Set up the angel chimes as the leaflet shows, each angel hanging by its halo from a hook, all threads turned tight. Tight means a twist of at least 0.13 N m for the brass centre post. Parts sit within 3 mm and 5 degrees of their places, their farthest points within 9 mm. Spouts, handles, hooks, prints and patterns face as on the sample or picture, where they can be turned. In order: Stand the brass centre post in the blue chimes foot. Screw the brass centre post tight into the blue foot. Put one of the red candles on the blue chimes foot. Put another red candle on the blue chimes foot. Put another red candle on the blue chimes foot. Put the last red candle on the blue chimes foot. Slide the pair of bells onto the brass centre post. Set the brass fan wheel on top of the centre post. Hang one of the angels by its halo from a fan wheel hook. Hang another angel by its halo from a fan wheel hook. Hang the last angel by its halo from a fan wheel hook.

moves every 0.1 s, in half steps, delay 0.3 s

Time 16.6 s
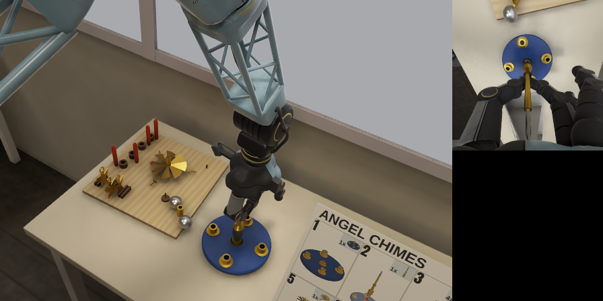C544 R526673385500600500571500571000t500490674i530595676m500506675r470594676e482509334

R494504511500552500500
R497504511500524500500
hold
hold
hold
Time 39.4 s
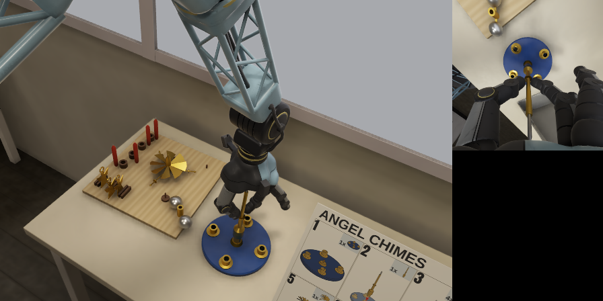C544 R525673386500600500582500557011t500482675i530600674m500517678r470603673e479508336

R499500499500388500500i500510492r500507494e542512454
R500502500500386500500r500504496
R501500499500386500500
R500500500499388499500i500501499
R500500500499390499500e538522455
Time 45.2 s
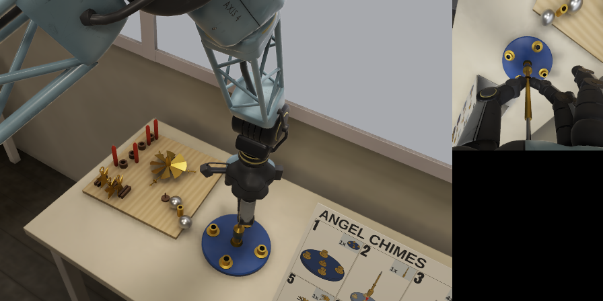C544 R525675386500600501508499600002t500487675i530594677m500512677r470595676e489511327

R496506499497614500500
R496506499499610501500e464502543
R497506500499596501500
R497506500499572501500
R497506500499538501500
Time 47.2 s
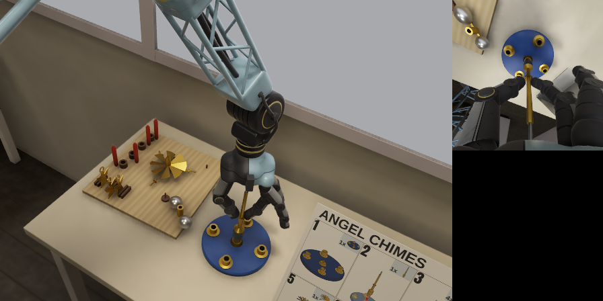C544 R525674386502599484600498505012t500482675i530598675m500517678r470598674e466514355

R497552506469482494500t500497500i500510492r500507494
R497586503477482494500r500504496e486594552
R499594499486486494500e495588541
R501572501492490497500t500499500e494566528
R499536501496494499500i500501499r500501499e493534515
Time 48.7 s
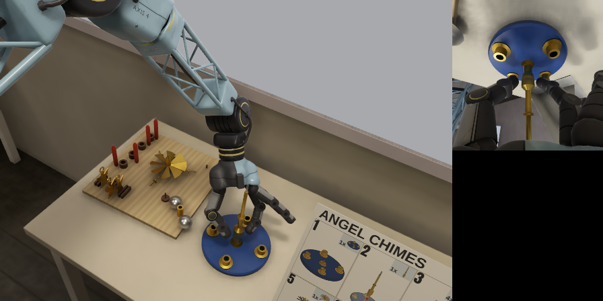C544 R525693387516585449596497526033t500470676i530624657m500527678r470624657e454544378

Rt500504500m500500499
Rt500505500m500500499
Rt500502500
Rt500506498i500498502m500486496r500498502
Rt500512495i500493506m500475491r500495504
Rt500518492i500493506m500468486r500493506
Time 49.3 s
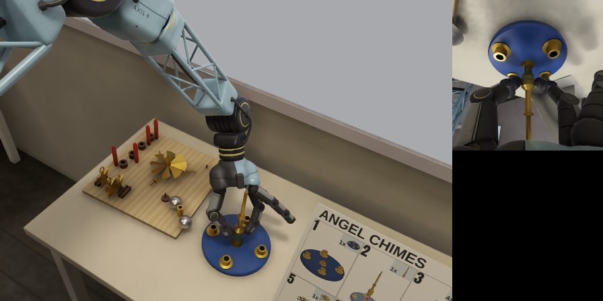C544 R525693387516585449596497526024t500476676i530624657m500524678r470624657e454544378

R500502500500502500500i500492506m500470487r500492506
R500504500500504500500i500492506r500492506
R500504500500512500500i500492506r500492506
R501504501500522500500i500492505r500492505
R501504501500530500500i500492505r500492505
R503504500500532500500i500492505r500492505
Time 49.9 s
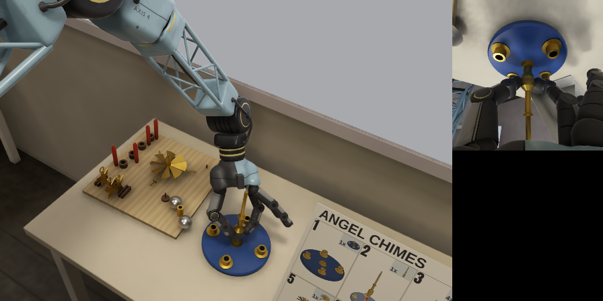C544 R525693387515585449597497525020t500478675i530615665m500521678r470615664e455545377

R503504500500532500500i500492505r500492505
R503504500500530500500i500493504r500492504
R501504499500528500500i500496502r500492504
R501504499503526500500
R501504499503520500500i500498500r500496502
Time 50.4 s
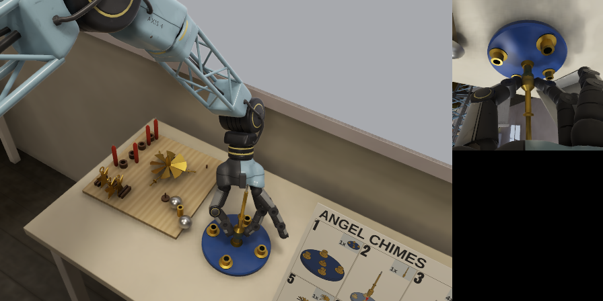C544 R525693387504585447600497503020t500477675i530603673m500521678r470603672e459549376

hold
Rt500518493i500497501
hold
hold
R500504500500508500500
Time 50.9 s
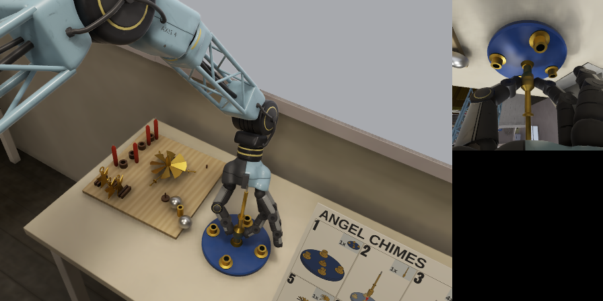C544 R525693387495585448599497486020t500477675i530597675m500520677r470595676e463551375

R500504500500516500500
R501504499500520500500
R501504499500518500500
R501504499500512500500
hold
hold
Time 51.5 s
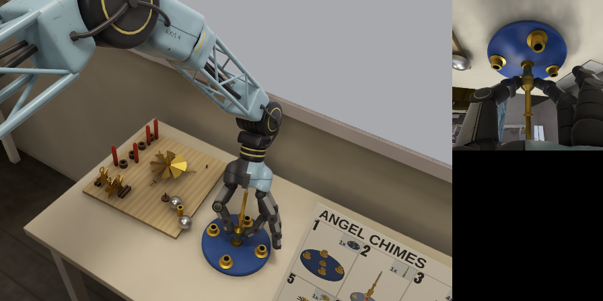C544 R525693387491585448598497478020t500477675i530595676m500520677r470595676e465552374

R500504500500510500500
R501504499500518500500
R501504499500522500500
R501504499500522500500
R501504499500522500500
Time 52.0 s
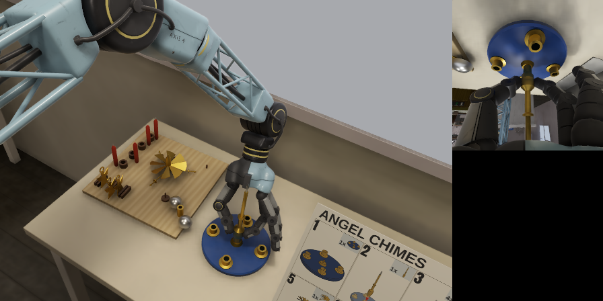C544 R525693387488585449596497473020t500477675i530595676m500521677r470595676e466553373

R501502499500520500500m500472489
hold
hold
hold
Rt500510497m500486496
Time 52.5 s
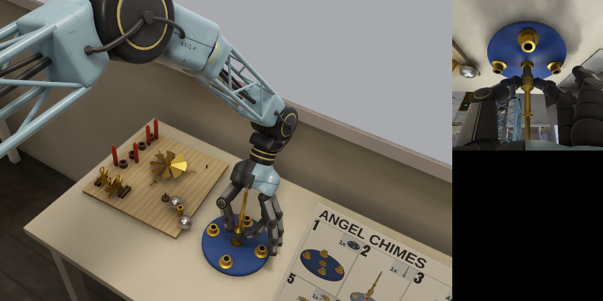C544 R526693387479585451591497458020t500476676i530595676m500520677r470595676e470556371

R497500497t500499500m500499500
Rm500501500
R497500497
Rt500499500
R500494500m500500499
R504478510t500495500i500502499m500504500r500502499
R509458521t500492500i500515492m500507500r500515492
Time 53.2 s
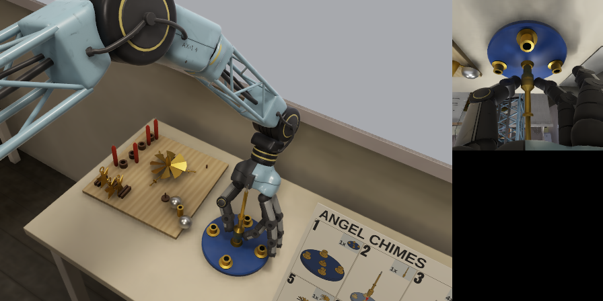C544 R526693387478585452590497455025t500475676i530595676m500523678r470595676e470556371

R516440534t500494500i500520489m500507501r500517491
R516432540i500520488r500516490
R505432543500494500500t500499500i500515489m500501500r500515489
R488440542500486500500i500509492r500513490
R464450543497476500500i500506495
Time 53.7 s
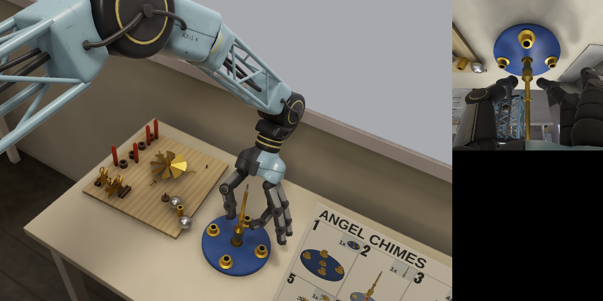C544 R528684392478585452589497455038t500468676i530611668m500529678r470609669e470553371

R445460544497468500500i500504497r500505496
R433472542497462500500
R429480538499460501500
R424488534499460501500
R424492534497460500500
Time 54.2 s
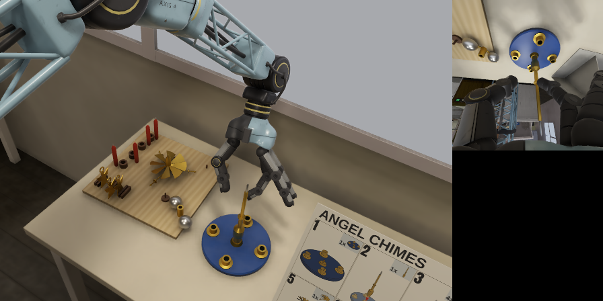C544 R521671402488585448596497472039t500468676i530624657m500530678r470624658e462546374

R422494534499460499500
R422496534499460499500e430470514
R422496534499460499500
R422498534497460500500
R420500532497460500500
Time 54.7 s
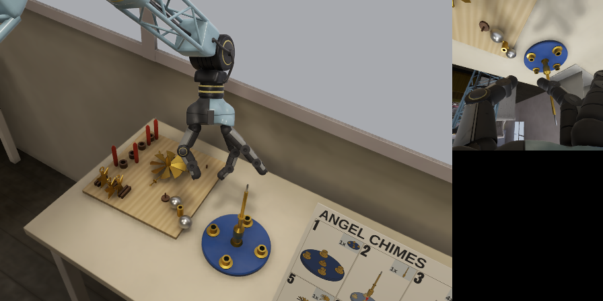C544 R503669411506584446600497507039t500468676i530624657m500529678r470624657e443537380

R420502532499462499500
R422504531499462499500
R422504531499460499500
R422506534499460499500
R422506534500460500500
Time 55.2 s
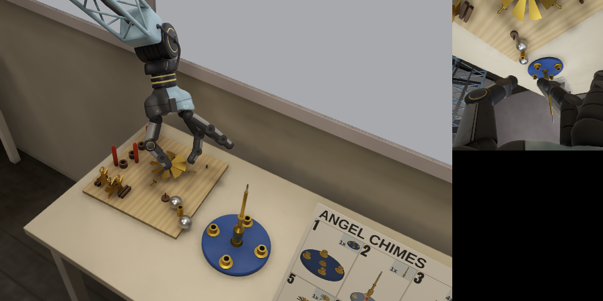C544 R484669419525583450592496540039t500468676i530624657m500529678r470624657e425530382

R423510532499460499500
R424510531499460499500
R424512531499460499500
R424514534500460500500
R427518534499460499500
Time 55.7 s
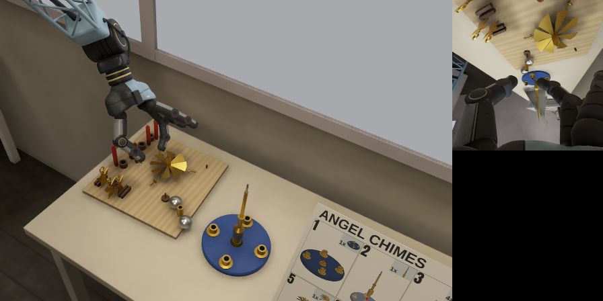C544 R465670427542582461572496569039t500468676i530624657m500529678r470624657e407527383

R427520537499460499500e445506500
R430524540499460499500
R436528540501462499500
R444528534501468499500
R456522529501474499500
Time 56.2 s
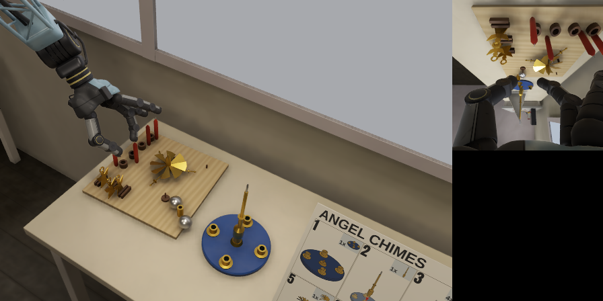C544 R446675437553581476544497590039t500468676i530624657m500529678r470624657e391527383

R476512518500484500500
hold
hold
hold
R500500500
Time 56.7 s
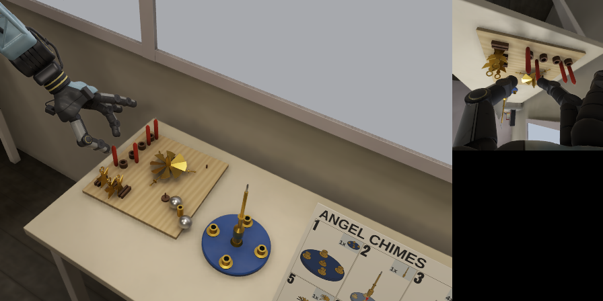C544 R436680444558581489523497597039t500468676i530624657m500529678r470624657e381531383

R500504500t500502500m500499500
R501516501t500506500m500496500
R503528500
R503538500t500505500m500496500
R501538501t500501500m500499500
R501536501t500505498i500499501m500493498r500499501
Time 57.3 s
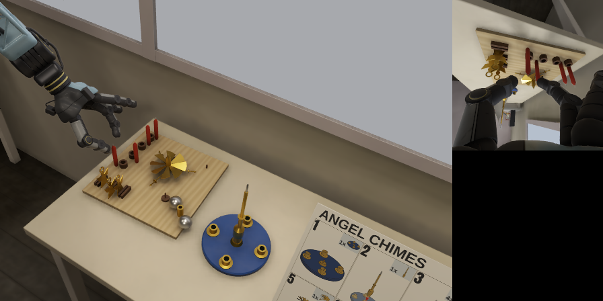C544 R436681444558581489523497597036t500469676i530624657m500528678r470624657e381532384

R501532501t500502500i500500499m500499500r500501500
R500520500t500502500m500499500
R500508500t500508498i500497503m500490497r500496503
R500498500503500500500t500500501i500501499m500500501r500499500
Rt500503499i500500501m500497499r500501499
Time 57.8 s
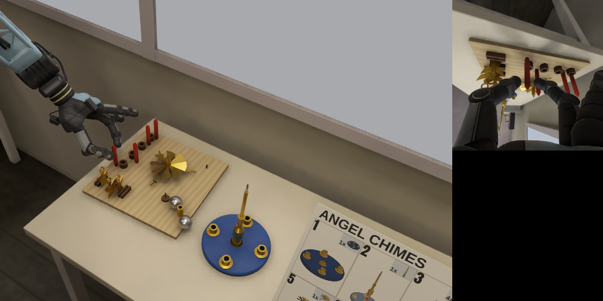C544 R437690444558581489523497597023t500475675i530624658m500522677r470624657e381539386

Rt500496501i500501499m500505502
R500500500
Rt500502501m500499502r500505496
Rm500496501
Rt500505500m500495500
